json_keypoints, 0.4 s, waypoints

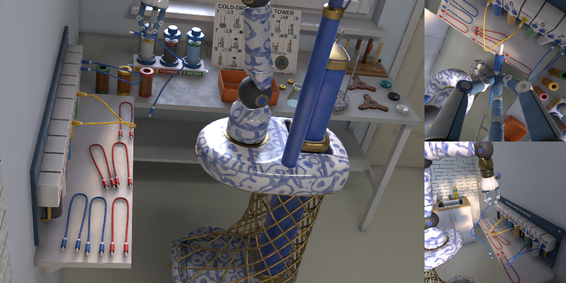R 414 -158 422, 15 24 -96, 4 -97 -24, 1, tips 0 -10 147, 8 5 147, -1 6 144. Base. Camera 508 1518 1253, -17 -79 -59, -98 11 14
{"arm": {"points": [395.3, -186.6, 537.3, 413.3, -147.6, 424.8, 414.2, -168.3, 419.8], "thumb": [0.0, -10.4, 147.0], "index": [8.2, 5.3, 147.5], "middle": [-0.9, 5.7, 144.5]}, "base": [0.0, 0.0, 0.000]}

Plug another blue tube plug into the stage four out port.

{"arm": {"points": [486.2, -180.7, 523.1, 516.4, -157.4, 407.7, 510.0, -194.6, 404.7], "thumb": [0.0, 10.7, 134.4], "index": [-17.3, -10.3, 127.9], "middle": [17.1, -9.2, 128.7]}, "base": [-0.1, 0.0, 0.000]}
